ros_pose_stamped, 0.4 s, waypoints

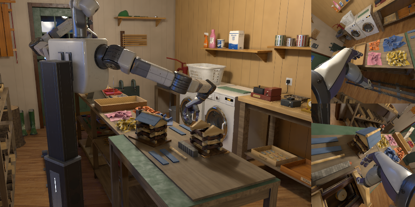R 533 -407 194, -2 -8 -100, -13 99 -8, 45, tips 15 17 125, 24 76 125, 7 77 126, -10 40 66, -21 39 60. L 480 379 612, 0 0 -100, -100 0 0, 96, tips 15 12 123, 21 -106 124, 4 -106 125, -13 -107 122, -28 -104 102. Base. Camera -947 -1183 685, 79 56 -23, 58 -82 0
right_pose: {position: {x: 0.5331, y: -0.4069, z: 0.1942}, orientation: {x: 0.064, y: -0.997, z: 0.039, w: 0.015}}
right_gripper: {position: 0.0448}
right_thumb: {thumb_x: 0.0154, thumb_y: 0.0170, thumb_z: 0.1246}
right_index: {index_x: 0.0237, index_y: 0.0764, index_z: 0.1253}
right_middle: {middle_x: 0.0067, middle_y: 0.0772, middle_z: 0.1255}
right_ring: {ring_x: -0.0100, ring_y: 0.0402, ring_z: 0.0658}
right_little: {little_x: -0.0211, little_y: 0.0389, little_z: 0.0598}
left_pose: {position: {x: 0.4800, y: 0.3795, z: 0.6116}, orientation: {x: 0.707, y: -0.707, z: 0.000, w: 0.000}}
left_gripper: {position: 0.0960}
left_thumb: {thumb_x: 0.0151, thumb_y: 0.0120, thumb_z: 0.1231}
left_index: {index_x: 0.0211, index_y: -0.1056, index_z: 0.1242}
left_middle: {middle_x: 0.0040, middle_y: -0.1062, middle_z: 0.1253}
left_ring: {ring_x: -0.0126, ring_y: -0.1069, ring_z: 0.1215}
left_little: {little_x: -0.0282, little_y: -0.1044, little_z: 0.1022}
base: {forward: 0.0000, left: 0.0000, turn_left: 0.000}

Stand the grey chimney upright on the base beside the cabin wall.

right_pose: {position: {x: 0.4968, y: -0.3828, z: 0.1776}, orientation: {x: 0.279, y: -0.957, z: 0.073, w: 0.029}}
right_gripper: {position: 0.0449}
right_thumb: {thumb_x: 0.0155, thumb_y: 0.0171, thumb_z: 0.1246}
right_index: {index_x: 0.0237, index_y: 0.0765, index_z: 0.1253}
right_middle: {middle_x: 0.0067, middle_y: 0.0773, middle_z: 0.1255}
right_ring: {ring_x: -0.0101, ring_y: 0.0403, ring_z: 0.0656}
right_little: {little_x: -0.0208, little_y: 0.0397, little_z: 0.0592}
left_pose: {position: {x: 0.4800, y: 0.3797, z: 0.6112}, orientation: {x: 0.708, y: -0.707, z: 0.000, w: 0.000}}
base: {forward: 0.0001, left: 0.0001, turn_left: 0.000}
